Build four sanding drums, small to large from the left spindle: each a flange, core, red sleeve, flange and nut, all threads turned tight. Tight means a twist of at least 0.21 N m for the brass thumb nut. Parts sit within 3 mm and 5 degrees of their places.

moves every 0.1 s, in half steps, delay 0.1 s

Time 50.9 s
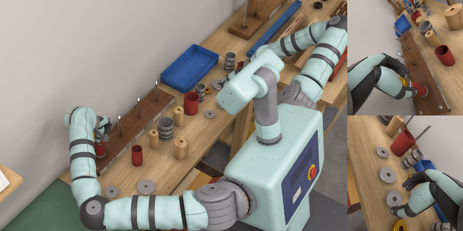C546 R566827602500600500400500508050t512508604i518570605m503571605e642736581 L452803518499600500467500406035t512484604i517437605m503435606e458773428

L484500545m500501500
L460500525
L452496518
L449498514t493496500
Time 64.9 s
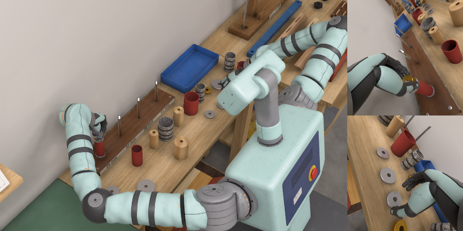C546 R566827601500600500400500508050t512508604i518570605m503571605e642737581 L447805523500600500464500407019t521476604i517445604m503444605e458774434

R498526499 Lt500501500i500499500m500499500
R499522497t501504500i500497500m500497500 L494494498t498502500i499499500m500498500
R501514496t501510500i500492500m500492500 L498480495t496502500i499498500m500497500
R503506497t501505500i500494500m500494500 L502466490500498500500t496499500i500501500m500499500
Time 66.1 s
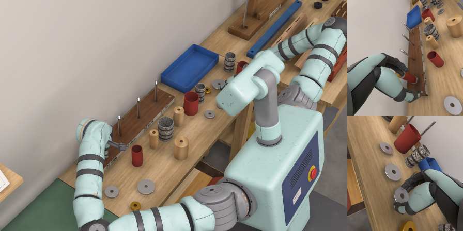C546 R566833601499600500400499509035t512518604i518565605m504565605e640740584 L458792497499600501497501400048t513491604i518431605m503430605e461763405

R503486499 L521510452499482497500
R501464498 L513518473499490497500
R486438492t500508499m500496500 L508512486
R472422485500502500500 L503502493
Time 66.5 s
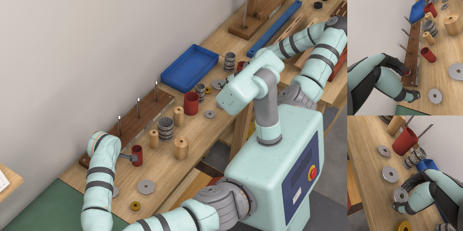C546 R566828601499600500400499509035t513517604i518564605m504565605e641738582 L462795489500600500509500400048t513491604i518431605m503430605e467758393

R465436480
R461458478
R461468478500502500500
R461470478
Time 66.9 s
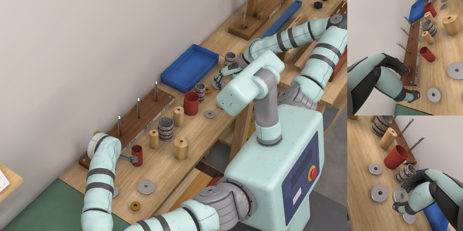C546 R557816597500600500400500510034t513517604i518564605m504564605e641734580 L462795488501600500509500400048t513491604i518431605m503430605e467758392

R460474476
R456478474
R456482476499502502500
R452482475
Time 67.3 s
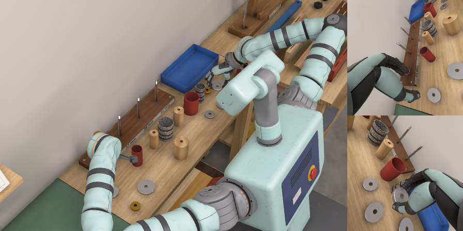C546 R548812592500600500401500511034t512517604i518564605m504564605e639737583 L462795488500600500509500400048t513491604i518431605m503430605e467758392

R435480464499502502500
R417480454500504500500
R410480451500504500500e414588559
R408478451501504503500e395576547
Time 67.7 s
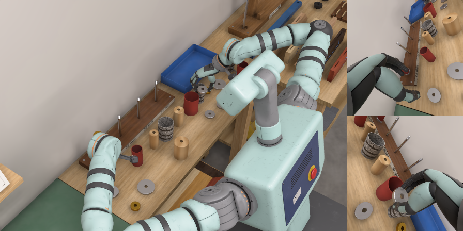C546 R533808583500600500401500513034t512517604i518564605m504564605e630750593 L462795488500600500509500400048t513491604i518431605m503430605e467758392

R406478450501504503500e389560536
R406480450
R408478449500504500500
R410482450500504500500
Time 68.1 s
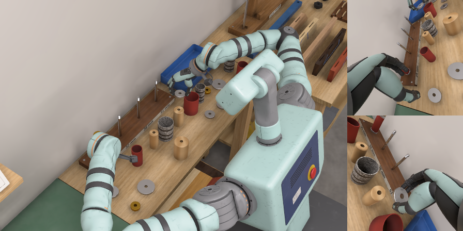C546 R512804572500600500401500515034t512517604i518564605m504564605e606763600 L462795488500600500509500400048t513491604i518431605m503430605e467758392

R408482451
R408482451499504502500
R410482451
R410480451502504501500
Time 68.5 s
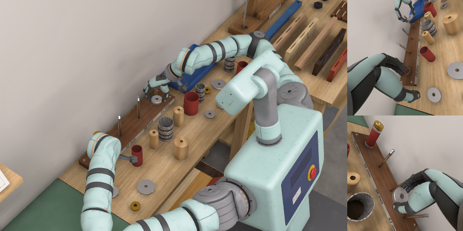C546 R491800561500600500402500518034t512517604i518564605m504564605e580766597 L462795488500600500509500400048t513491604i518431605m503430605e467758392

R410480451
R411482452499502502500
R416488456499504502500
R427494462
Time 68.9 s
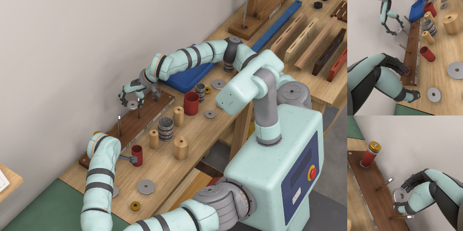C546 R471796550500600500402500520034t512517604i518564605m504564605e558765587 L462795488500600500509500400048t513491604i518431605m503430605e467758392

R449506476
R475516488
R494512500
R501502503
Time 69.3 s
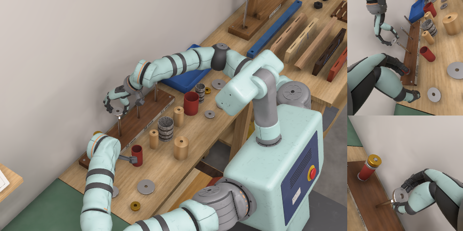C546 R461798544500600500402500521034t512517604i518564605m504564605e547765578 L462795488501600500509500400048t513491604i518431605m503430605e467758392

R504498501499502502500
hold
hold
hold
hold
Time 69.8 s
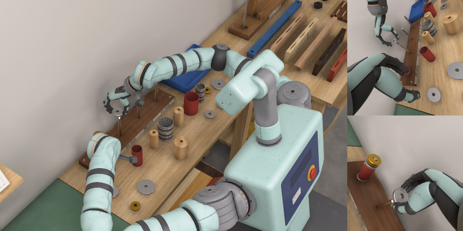C546 R461799545500600500402500522034t512517604i518564605m504564605e547766578 L462795488501600500509500400048t513491604i518431605m503430605e468758392

R504496501 L504496501
R506496502 L506496502
hold
R504498501
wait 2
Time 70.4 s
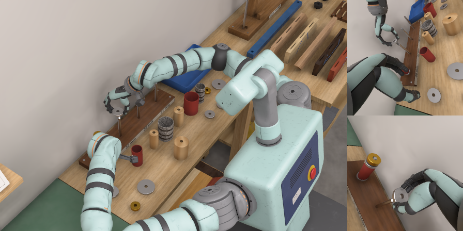C546 R461799545500600500402500522034t512517604i518564605m504564605e547766579 L462795488501600500508500400048t513491604i518431605m503430605e467758392

R505500498504500500500
R508504497510500497500
R505506498
R503510499
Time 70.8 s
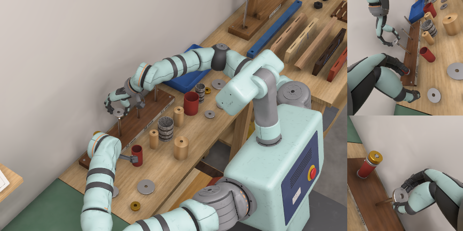C546 R462800545501600504402500522034t512517604i518564605m504564605e547766578 L462795488501600500509500400048t513491604i518431605m503430605e467758392

R504516500
R504518500
R504522501 L502496501
R502526501498500499500
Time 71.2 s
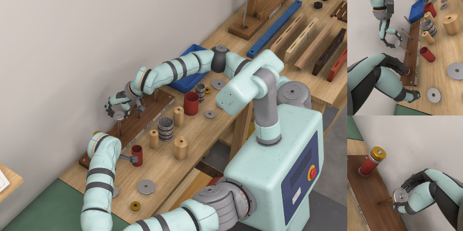C546 R462804545501600504402500522034t512517604i518564605m504564605e547768578 L462795489501600500509500400048t513491604i518431605m503430605e467758392

R504528501488500504500
R505528504476500508500
R505528509471500508500
R503528508471500508500
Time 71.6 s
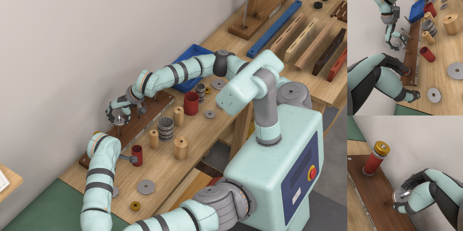C546 R462811545498600492402500522034t512517604i518564605m504564605e550774580 L462795489501600500509500400048t513491604i518431605m503430605e467758392

R504530506471500508500
R504532506472500506500
R505534504481500503500
R504536501
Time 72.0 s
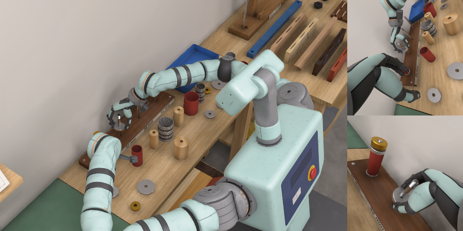C546 R462818545494596472402500522034t513517604i518564605m504564605e555782582 L462795488501600500509500400048t513491604i518431605m503430605e467758392

R504536501
R504532501t499506499i499496500m500497499
R504526501t500502500i500499500m500499500
R502516501t500499500i500501500m500501500
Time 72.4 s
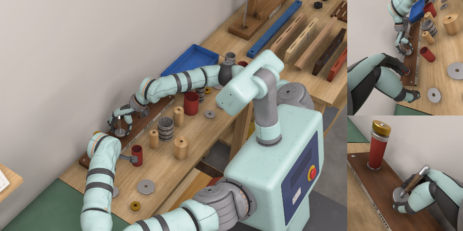C546 R462826545494595471402500522035t513517604i518565605m504564605e557788582 L462795488501600500509500400048t513491604i518431605m503430605e467758392

Rt500499500m500502500
Rt500498500i500502500m500503501
R504500501500500500500t500498500i500503500m500504501 L502498501
Rt500493500i500506500m500508501
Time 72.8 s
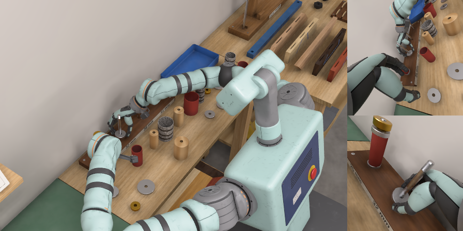C546 R462827545493595471402500522038t513515605i518567605m504565605e557789582 L462795488501600500508500400048t513491604i518431605m503430605e467758392

Ri500504500m499509501
R503500499m499510501
Rm499509501
R502498501m499508501
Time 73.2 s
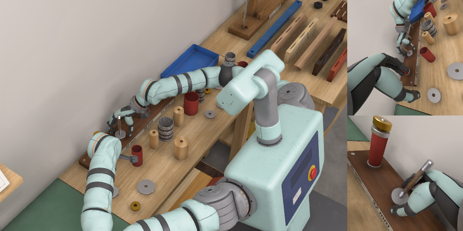C546 R462827545493595471402500522048t513509605i518571605m504569605e557789582 L462795489501600500508500400048t513491604i518431605m503430605e467758392

R502484501m499508501
R502464501
R503436499m500498500
R503414497m501494500
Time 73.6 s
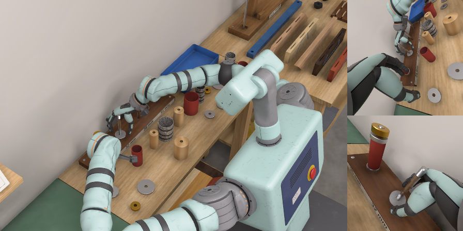C546 R462822546493595471402500522053t513508605i518571605m503577606e557787582 L462796489501600500509500400048t513491604i518431605m503430605e467758392

R505402498
R507402498t499502500i500497500m500498500
R517416494504502500500t499503500m500495500
R532436491510504497500t500504500m500498500
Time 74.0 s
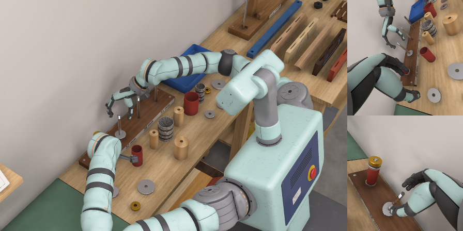C546 R463802545493596471403500522049t513509605i518569605m504572606e555776584 L462795489501600500509500400048t513491604i518431605m503430605e467758392

R548464487512506496500t500501500m500498500
R563490482517506496500t500503500i500497500m500499500
R576518476522508494500t500499500i500499500m500498500
R581538474523510492500t500499500i500501500
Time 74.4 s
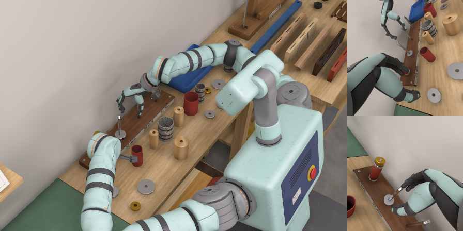C546 R474797542494598483404499527043t513512605i518567605m504569606e558768587 L462795489501600500508500400048t513491604i518431605m503430605e467758392

R577548474521508491500t500499500i500501500
R566550479518508492500
R546546486513506494500
R527536491506502496500
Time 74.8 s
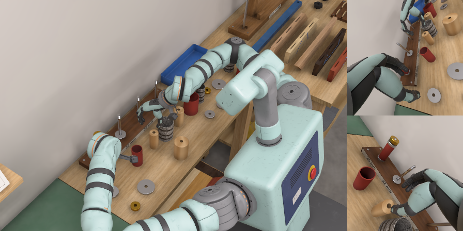C546 R489808538498600498406499533044t513511605i518567605m504568606e561767589 L462795489501600500509500400048t513491604i518431605m503430605e467758392

R512520496
R504504500501500498500
hold
hold
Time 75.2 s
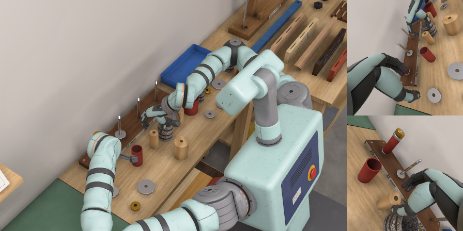C546 R491812538500600500406500534044t513511605i518567605m504568606e561769589 L462795489501600500508500400048t513491604i518431605m503430605e467758392

hold
hold
hold
R501498498
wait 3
R504510501
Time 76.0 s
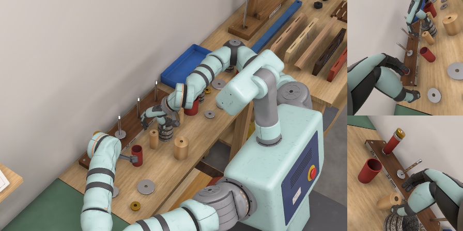C546 R491812537500600500406500534044t513511605i518567605m504568606e560769589 L462795489501600500509500400048t513491604i518431605m503430605e467758392

R504524501
R504530500
R503528499t500503500i500497500m500496500
R503520499t500508500i500491500m500491500
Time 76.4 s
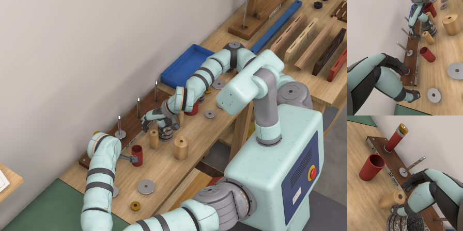C546 R491817538500600500406500534044t513511605i518567605m504567606e561773588 L462795489501600500509500400048t513491604i518431605m503430605e467758392

R503510499t500509500i500491500
Rt500506499i500497499m500498499
Rt500501500i500498500m500497500
Rt500502499i500497499m500498499
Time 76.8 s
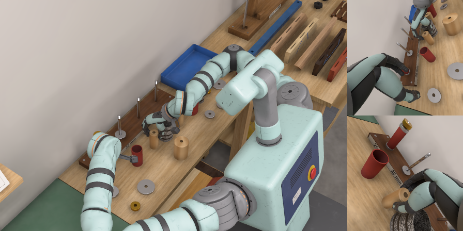C546 R491820538500600500406500533029t513518605i518560605m504560606e561774588 L462795489501600500509500400048t513491604i518431605m503430605e467758392

Rt501508499i499492499m500495499
Rt501515497i499490498m500495499
R502494501t501516496i499490498m500495499
R500478500t501516496i500489498m500494499
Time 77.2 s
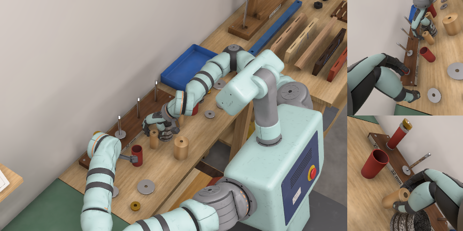C546 R491820538500600500406500533026t513519604i518558605m503558605e561774588 L462795489501600500509500400048t513491604i518431605m503430605e467758392

R495460502500498500500t501516496i500489497m500494498
R481436505500492500500
R464420509500486500500
R452414513500480500500
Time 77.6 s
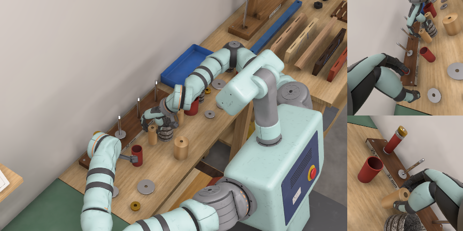C546 R489812538500600500405500531025t513520604i518558605m503557605e560769588 L462795489501600500509500400048t513491604i518431605m503430605e467758392

R444412517499478502500
R440412517499476502500
R438416516502476501500
R440424517502476501500
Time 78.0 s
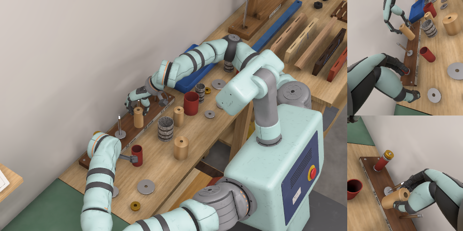C546 R476793541500600499401500515025t513520604i518558605m503557605e556761586 L462795489501600500509500400048t513491604i518431605m503430605e467758392

R445434515499476502500
R456462513499482502500
R470492510501488503500
R485516505501494503500
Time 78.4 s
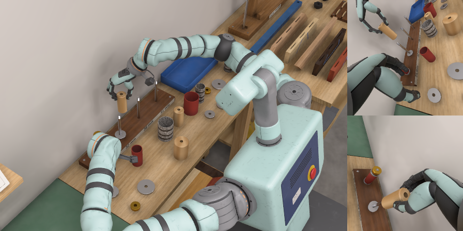C546 R464781544501600499400501498025t513520604i518558605m503557605e549757580 L462795488501600500509500400048t513491604i518431605m503430605e467758392

R497528503
R504520501
hold
hold
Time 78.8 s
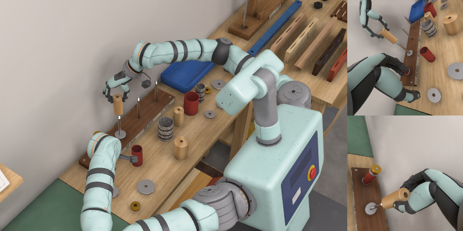C546 R461785545500600500400500496025t513520604i518558605m503557605e548761579 L462795489501600500509500400048t513491604i518431605m503430605e467758392

hold
R502502501
R502508501
R504510501
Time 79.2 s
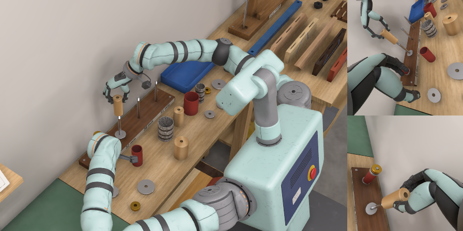C546 R461786545500600500400500496025t513520604i518558605m503557605e548761579 L462795488501600500509500400048t513491604i518431605m503430605e467758392

R504510501
R504514500
R504520500
R503532499
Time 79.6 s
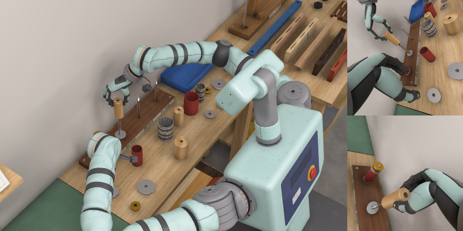C546 R461790545500600500400500496025t513520604i518558605m503557605e549763580 L462795489501600500509500400048t513491604i518431605m503430605e467758392

R503544499
R502552501
R504556501
R504556500
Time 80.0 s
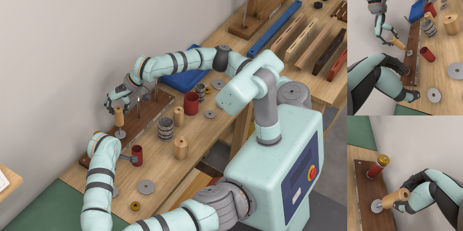C546 R461800545500600500400500496025t513520604i518557605m503557605e549769580 L462795489501600500509500400048t513491604i518431605m503430605e467758392

R504552500t500512497i499492498m501496499
R503540499t500504499i500497499m500499499
R502528501t500499500i500501500m500501500
R504512501t500499500i500501500m500501500
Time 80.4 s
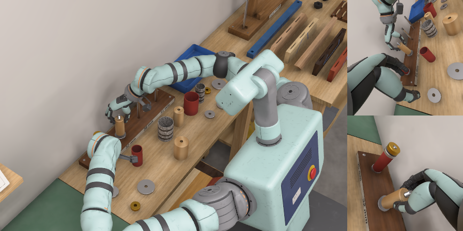C546 R461811545500600500400500496027t513519604i518558605m503558605e550776580 L462795489501600500509500400048t513491604i518431605m503430605e467758392

R504500500t500499500i500502500m500502500
Rt500498500i500502500m500503500
Rt500494500i500506500m500507500
Rt500493500i500507500m500508500
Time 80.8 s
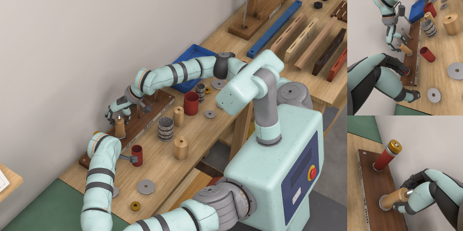C546 R461812545500600500400500496031t513517604i518560605m503561605e551777580 L462795488501600500509500400048t513491604i518431605m503430605e467758392

Rt500495500
hold
R502492501
R502476501
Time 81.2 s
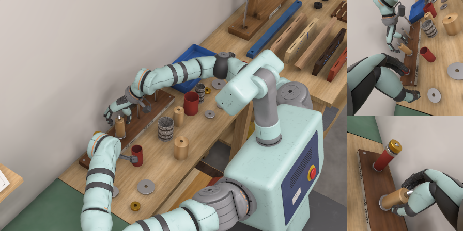C546 R461812545500600500400500496043t512511604i518567605m503568605e551777580 L462795489501600500509500400048t513491604i518431605m503430605e467758392

R504458500500498500500 L504496501
R508438501 L507488509500502500500
R517424505499496502500t500498500i500503500m500502500 L515482521500506500500
R538436513500488500500t500497500i500504500m500503500 L527496545499512502500
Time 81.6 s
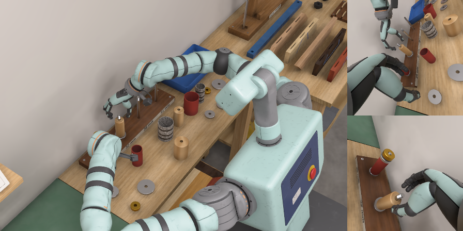C546 R462802545500600500400500495044t512511604i518567605m503568605e550772581 L463794490501600500507500400048t513491604i518431605m503430605e467758393

R560460524500482500500 L538516567499518502500
R580486532498476499500 L546532580500522500500
R597506536498470499500 L548540586500524500500
R604520537500466500500 L548546581501522503500
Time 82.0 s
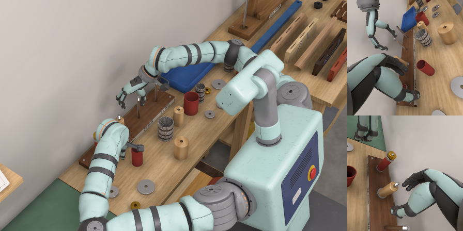C546 R479796552499600500403499476050t512508604i518571605m503571605e565770591 L471800507501600499491499400048t513491604i518431605m503430605e459767413

R604526537501466498500 L545548571502520501500
R602530536499468497500 L532544549502514501500
R602532536499468497500 L516538526502508501500
R602532536501468498500 L507520509
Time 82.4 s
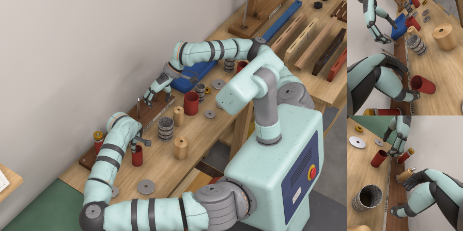C546 R498802559499600500410499456050t512508604i518571605m503571605e582773597 L478810519500600499480499402048t513491604i518431605m503430605e458774424

R600532535501468498500
R602532536499468497500 L501498496
R602532536499468497500
R600534535501468498500e584500490
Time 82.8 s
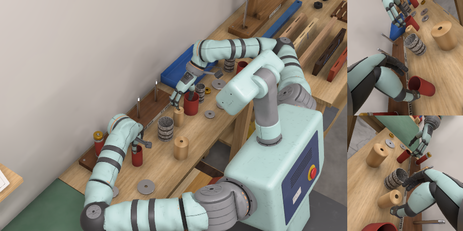C546 R519809568499600500423499436050t512508604i518571605m503571605e604774600 L478812519500600500479500402048t513491604i518431605m503430605e459776426

R596540534501468498500
R586550532499472497500
R573558527499476497500
R550556515501484498500
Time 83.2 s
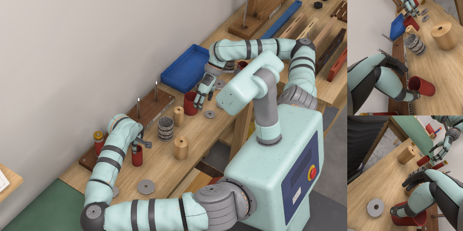C546 R539819576499600499439499421050t512508604i518571605m503571605e622773597 L478812519500600500479500402048t513491604i518431605m503430605e459777426

R524544505
R508522501
hold
hold
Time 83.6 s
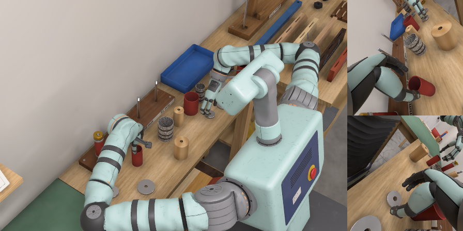C546 R543827577500600500443500418050t512508604i518571605m503571605e627775596 L478812519500600500479500402048t513491604i518431605m503430605e459777426

R501498496500498500500
hold
hold
R501496498
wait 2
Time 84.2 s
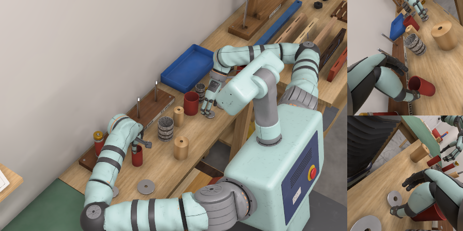C546 R543827577500600500444500417050t512508604i518571605m503571605e627776596 L478812519500600500479500402048t513491604i518431605m503430605e459777426

R499496497 L500498496
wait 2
L501496498
hold
L501504498
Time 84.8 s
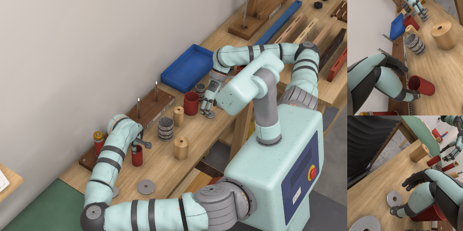C546 R543827577500600500444500417050t512508604i518571605m503571605e626776596 L478812519500600500479500402048t513491604i518431605m503430605e459777425

L501518498
L501528498500502500500
L501532498
L501526498t500494500i500506500m501506500
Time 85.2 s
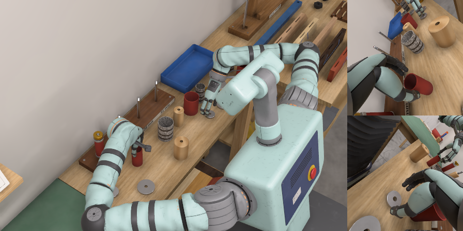C546 R543827577500600500444500417050t512508604i518571605m503571605e626776596 L478817519500600500479500402048t513491604i518431605m503430605e459779425

L501512498t500488500i500511500m501511500
L501504496t500496500i500502500m500501500
Lt500491499i500505499m500502499
Lt500502500i499500500m500504500
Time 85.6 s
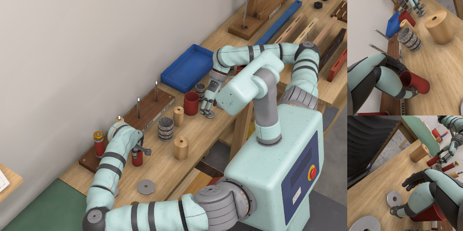C546 R543827577500600500444500417050t512508604i518571605m503571605e626776596 L478820519500600500479500402036t513484604i518436605m503435605e459782425

Lt500498500i500503500m500503500
Lt501492499i500507500m500503500
Lt501486497i500509498m500502499
L500486500t501489498i500506499
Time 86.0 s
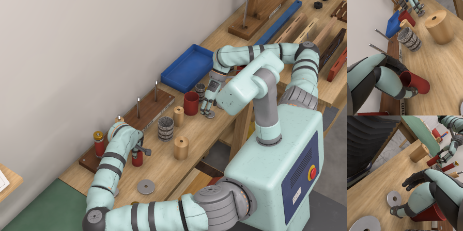C546 R543827577500600500444500417050t512508604i518571605m503571605e626776596 L478820519500600500479500402032t513483604i518438605m503438605e459782425

L497470501t501489498i499508498m500504499
L494448510500506500500m500505499
L486428525500512500500t501489498
L478416539500516500500t501488498i500509499
